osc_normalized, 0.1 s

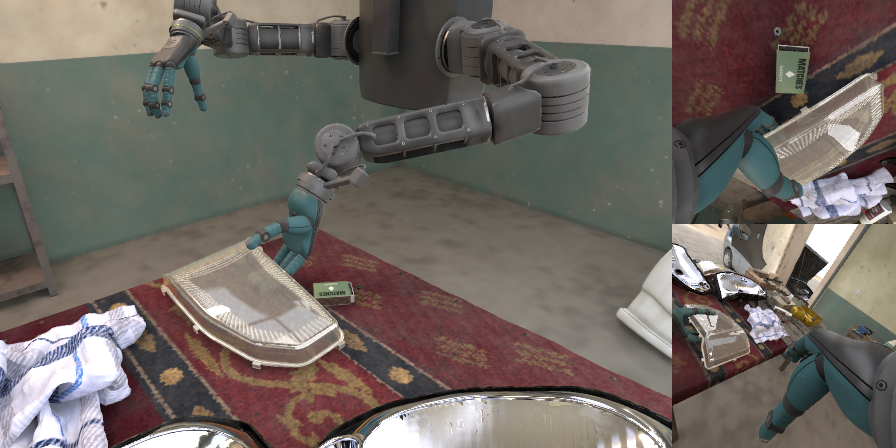R 632 -6 249, 4 15 -99, 86 49 11, 96, tips 15 -12 123, 21 106 124, 4 106 125, -13 107 122. L 673 336 68, 98 8 -19, 18 13 97, 67, tips 15 -7 125, 21 -90 126, 4 -87 125, -12 -90 121. Camera 962 910 426, -55 -72 -42, -79 61 -2

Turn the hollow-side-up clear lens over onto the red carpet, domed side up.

[0.000, 0.000, 0.000, 0.000, 0.000, 0.000, -1.00, 0.000, 0.000, 0.000, 0.000, 0.000, 0.000, 0.000, 0.000, 0.000, 0.000, 0.000, 0.000, -0.009, -0.002, 0.001, -0.008, 0.059, -0.006, -0.78, 0.000, 0.032, 0.000, 0.000, -0.041, 0.001, 0.000, -0.032, 0.000, 0.002, -0.023, 0.000]
